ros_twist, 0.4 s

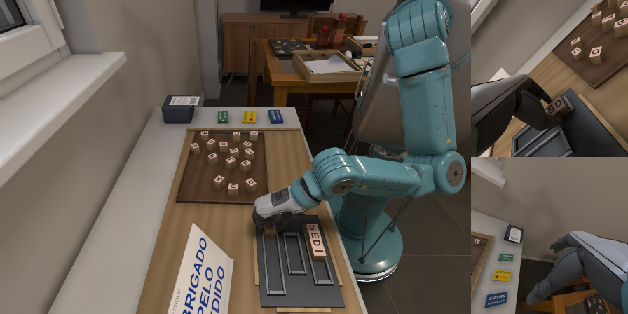R 477 74 448, 0 0 -100, 100 0 0, 96, tips 15 -12 123, 21 106 124, 4 106 125. L 209 578 43, 0 -1 -100, -85 -53 1, 15, tips 15 -24 124, 15 -65 126, 6 -44 63. Base. Camera 83 921 555, 42 -65 -64, -84 -54 -1

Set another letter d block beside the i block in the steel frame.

right_twist: {linear: {x: 0.000, y: 0.000, z: 0.000}, angular: {x: 0.00, y: 0.00, z: 0.00}}
right_gripper: {position: 0.096}
right_thumb: {thumb_x: 0.000, thumb_y: 0.000, thumb_z: 0.000}
right_index: {index_x: 0.000, index_y: 0.000, index_z: 0.000}
right_middle: {middle_x: 0.000, middle_y: 0.000, middle_z: 0.000}
left_twist: {linear: {x: 0.012, y: -0.012, z: 0.048}, angular: {x: 0.02, y: -0.01, z: 0.04}}
left_gripper: {position: 0.026}
left_thumb: {thumb_x: 0.000, thumb_y: 0.012, thumb_z: 0.000}
left_index: {index_x: 0.000, index_y: -0.021, index_z: 0.000}
left_middle: {middle_x: 0.000, middle_y: 0.000, middle_z: 0.016}
cmd_vel: {linear: {x: 0.000, y: 0.000}, angular: {z: 0.000}}
